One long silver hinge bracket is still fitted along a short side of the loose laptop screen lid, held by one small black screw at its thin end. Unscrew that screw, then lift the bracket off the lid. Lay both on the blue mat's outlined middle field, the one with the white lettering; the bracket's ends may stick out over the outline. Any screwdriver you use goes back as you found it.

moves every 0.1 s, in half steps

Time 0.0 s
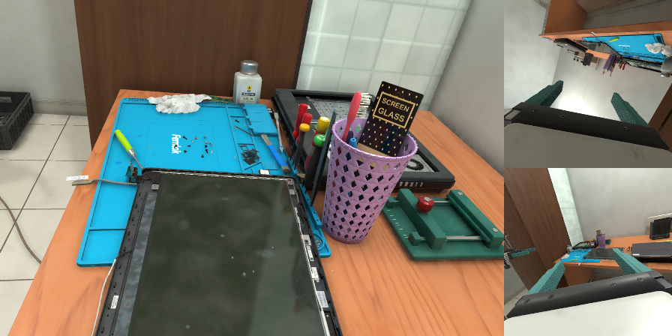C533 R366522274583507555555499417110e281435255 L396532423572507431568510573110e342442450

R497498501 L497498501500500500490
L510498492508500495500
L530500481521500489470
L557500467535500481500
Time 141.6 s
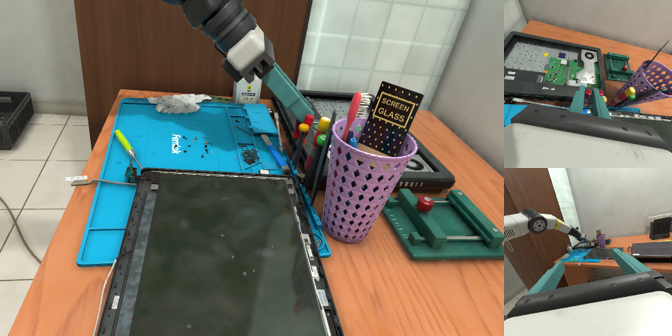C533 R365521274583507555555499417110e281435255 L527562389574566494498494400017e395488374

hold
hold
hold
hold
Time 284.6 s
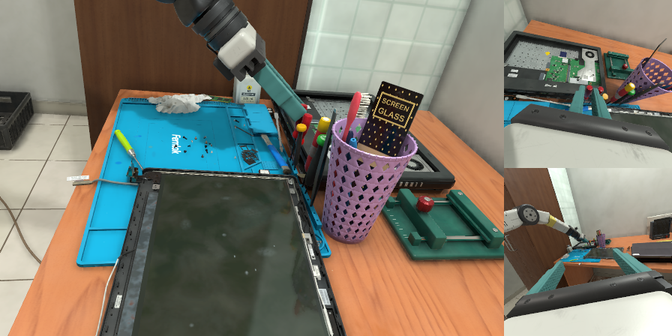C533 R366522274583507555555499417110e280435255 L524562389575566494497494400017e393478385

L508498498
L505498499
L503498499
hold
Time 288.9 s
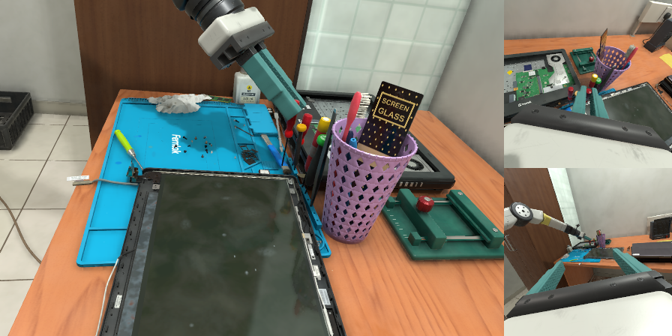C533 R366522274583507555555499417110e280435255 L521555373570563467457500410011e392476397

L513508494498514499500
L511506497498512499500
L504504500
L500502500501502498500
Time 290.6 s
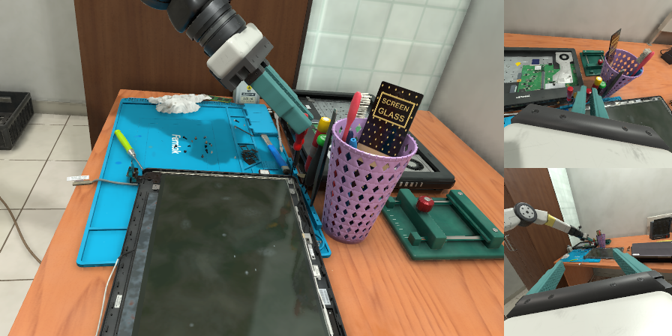C533 R366522274583507555555499417110e280435255 L524559373577562484480500402011e393476387

L492510505499460502500
L493512503501460503500
L492510505499460502500
L492510505499460502500e484574376
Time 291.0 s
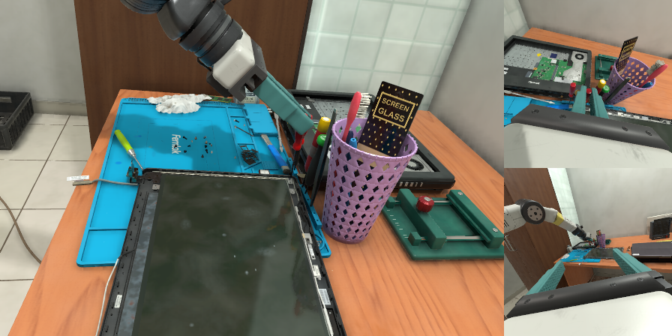C533 R365522274583507555555500417110e280435255 L524559374578562507509499400011e391479362

L495508504501460503500e485594402
L495508504502460501500e487606429
L493506503501460498500e493604465
L495504501501462498500
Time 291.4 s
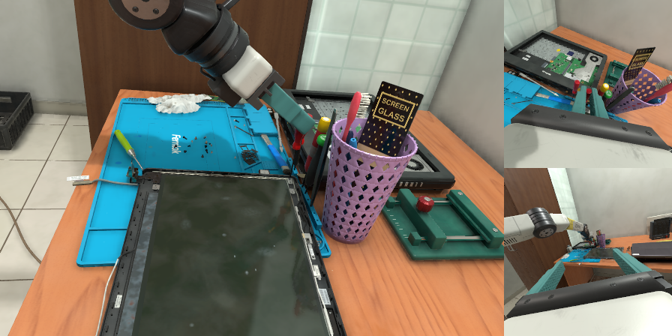C533 R365522274583507555555500417110e280435255 L524559374573563529537499407011e389497347

L495498501501476498500
L495490501
L499486502497512501500
L501488503499530502500
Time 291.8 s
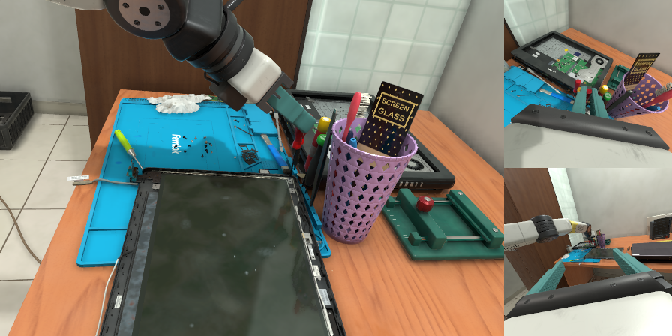C533 R365522274583507555555500417110e280435255 L524558374571562534544500410011e389500347

L497496501500538500500
L497498498500540500500
L496500500500540500500
L494500499500540500500e517434599
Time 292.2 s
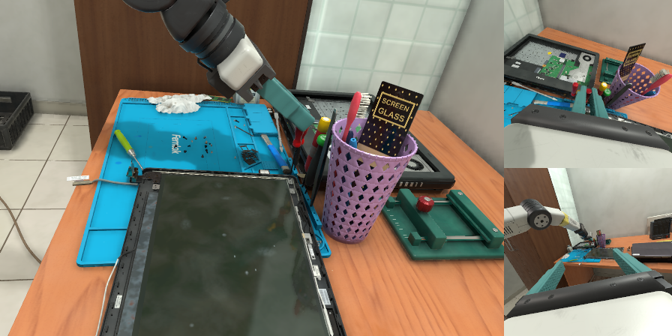C533 R365522274583507555555499417110e280435255 L524558374577562513516500401011e390482356

L499496495499540502500e516456613
L499494495499542502500e514480616
L498494499498546499500e511500609
L497496498498554499500e511524598
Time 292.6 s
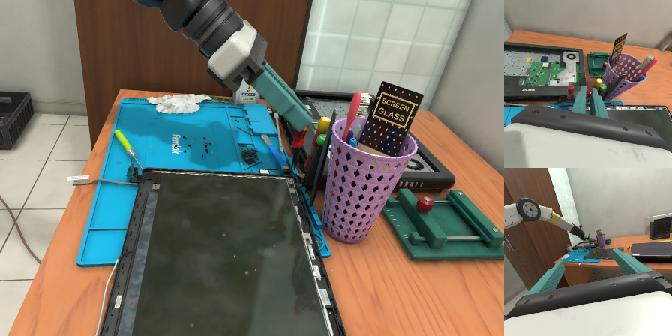C533 R365522274583507555555499417110e280435255 L524558373577563489485500401011e393474379

L498494499498554499500e510546576
L496496502498544499500
L496500500500532500500
L494500499500522500500
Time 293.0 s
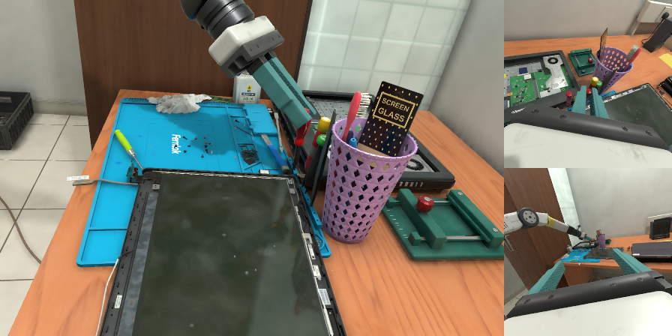C533 R366522274583507555555499417110e280435255 L524557372570562464454500411011e394483391

L493500500500514500500
hold
hold
L497498501
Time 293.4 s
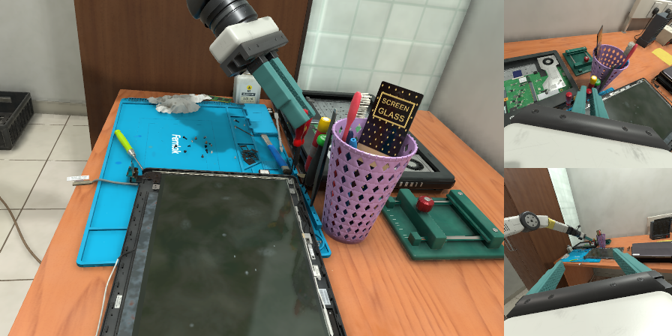C533 R366522275583507555555499417110e280435255 L524557373567562460449500414011e394486393

hold
hold
hold
L494498499
L495502497
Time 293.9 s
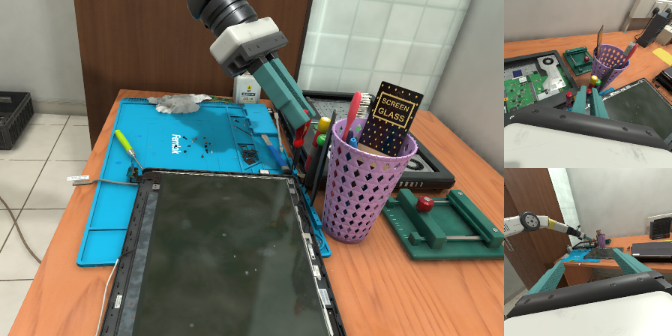C533 R366522274583507555555499417110e280435255 L524558373567562460449500414011e394486393

L496508500
L496510500500498500500
L497506501500484500500
L497506501500468500500
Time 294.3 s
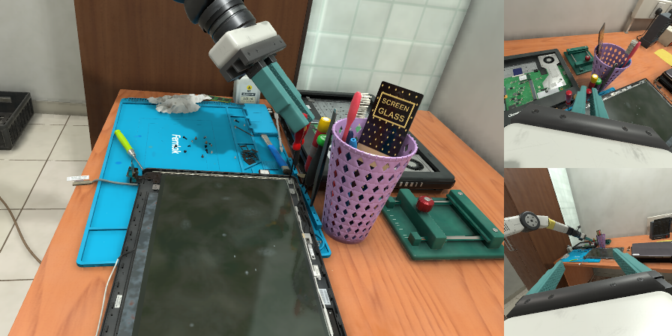C533 R365521274583507555555499417110e280435255 L524559373569562463453500412011e394485392

L495506501500462500500
L496506502499462502500
L496506502498460503500
L495508501499460502500
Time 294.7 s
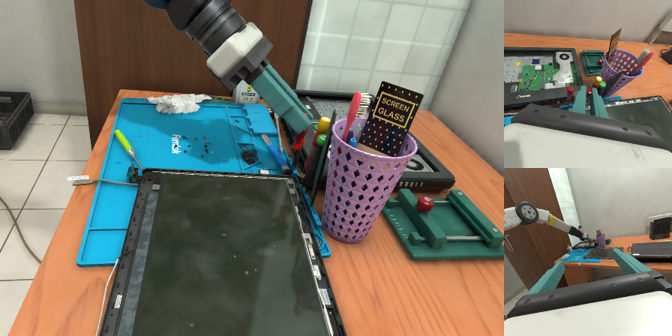C533 R366522274583507555555499417110e280435255 L524559373577562485480500402011e393476383

L493510503499460502500
L492510505499460502500
L492510505499458502500
L492510505500458500500e483582377
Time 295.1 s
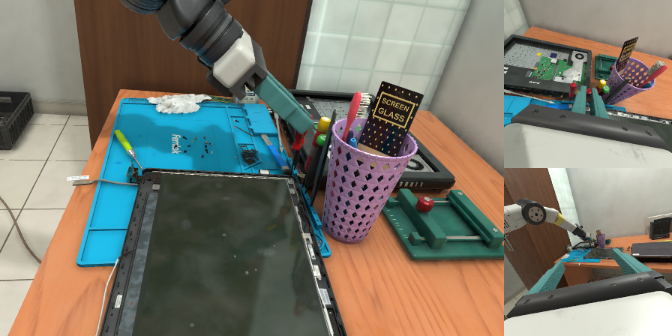C533 R365522274583507555555499417110e280435255 L524559374578562506509498400011e391480360

L493508503502458501500e482600402
L496506502502458501500
L496506500503458499500
L495504501501462498500
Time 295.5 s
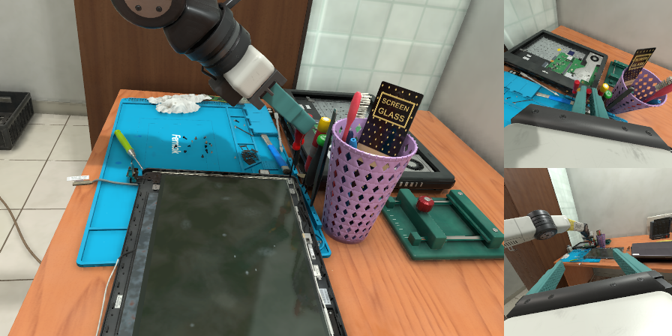C533 R365522274583507555555500417110e280435255 L524559374572563530539500408011e389499346

L493498503499476497500
L495490501499494497500
L497486501498514499500
L497488501500530500500
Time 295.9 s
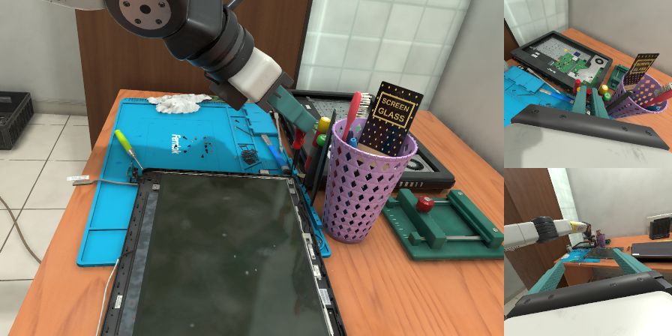C533 R365522274583507555555500417110e280435255 L524558374571562534543499410011e388501346

L497494501500538500500
L496500500500538500500
L496500502499538502500
L497498498499538502500e517434592
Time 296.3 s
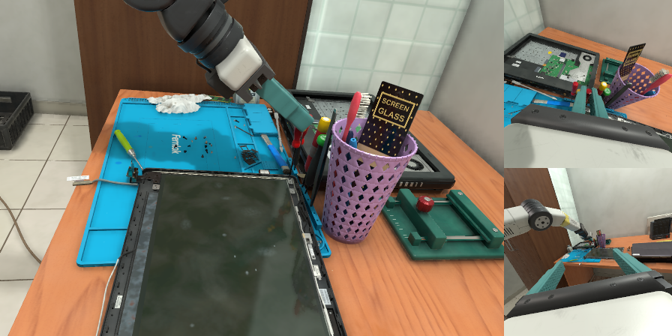C533 R365522274583507555555499417110e280435255 L524558374577562513517499401011e390483353

L496496495500540500500e517452604
L497498493500542500500e515472610
L498494496500544500500e514494609
L498494496500552500500
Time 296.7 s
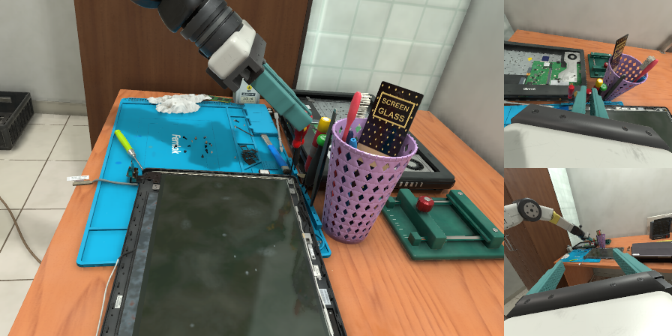C533 R365522274583507555555499417110e280435255 L524557373578562490487500401011e392474376

L497496498498554499500
L497498501497546501500
L497500498499536502500
L494502499500526500500
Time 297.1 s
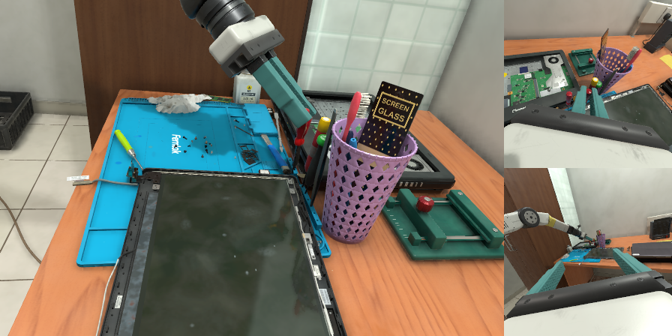C533 R366522274583507555555499417110e280435255 L524557372570563465455499411011e394483389

L493500503498516499500
hold
hold
hold
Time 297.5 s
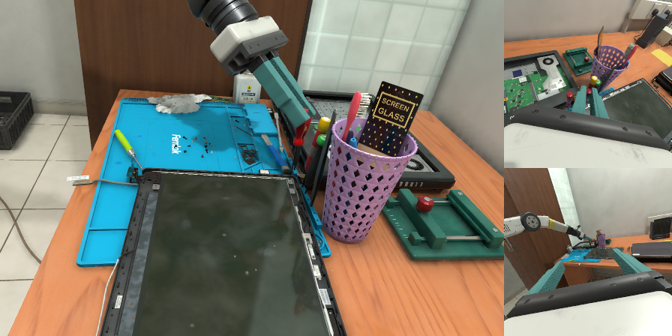C533 R366522275583507555555499417110e280435255 L524557373567562459449499414011e395487391

hold
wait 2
L495498497
L496498495
hold
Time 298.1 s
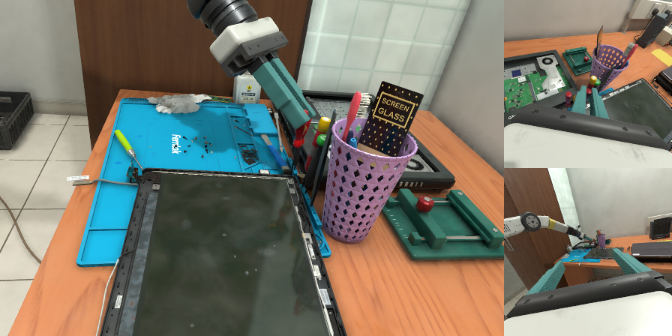C533 R366522274583507555555499417110e280435255 L524557372567562459449499414011e395487391

hold
L496500502
hold
L495500501
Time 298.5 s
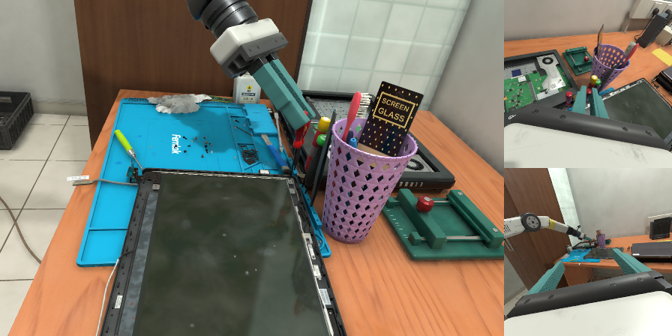C533 R366522274583507555555499417110e280435255 L524558373567562459449499414011e395487391

hold
L496498500
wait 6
L496496502
hold
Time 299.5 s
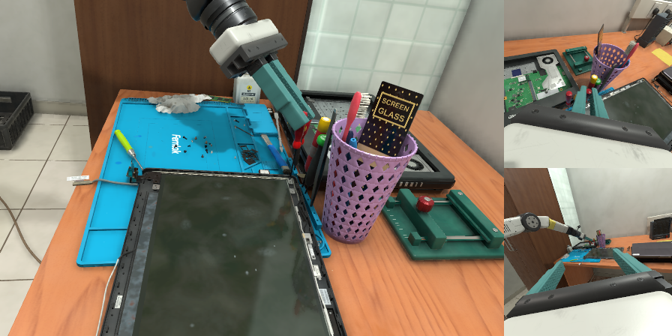C533 R366522274583507555555499417110e280435255 L524558373567562460449499414011e395487391

hold
hold
L496498500
L496500500
L496500500
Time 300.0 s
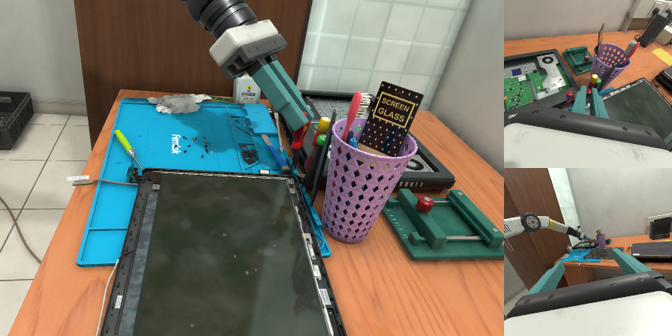C533 R366522274583507555555499417110e280435255 L524558373567562460449499414011e395487391

L496502500
L496504500
L496506500
L498506499502500501500
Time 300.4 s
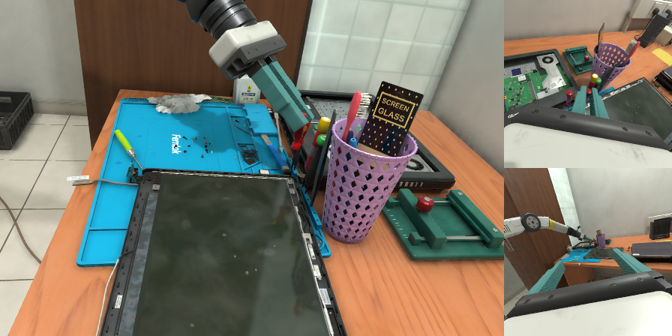C533 R365521274583507555555499417110e280435255 L524559373567562459449499414011e395488392

hold
hold
hold
hold
L497506501500484500500
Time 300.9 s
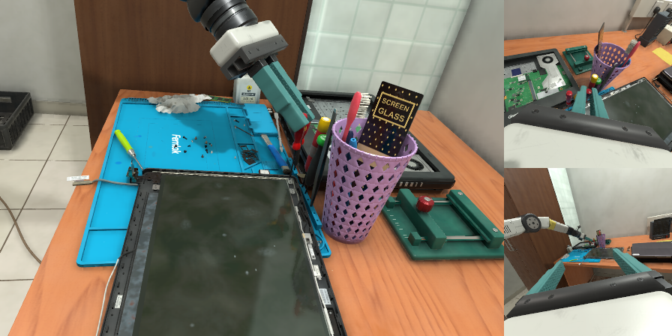C533 R365522274583507555555499417110e280435255 L524559373567563460449499414011e395488391

L497506501500468500500
L493506500501462498500
L495506501500460500500
L495506501499460502500
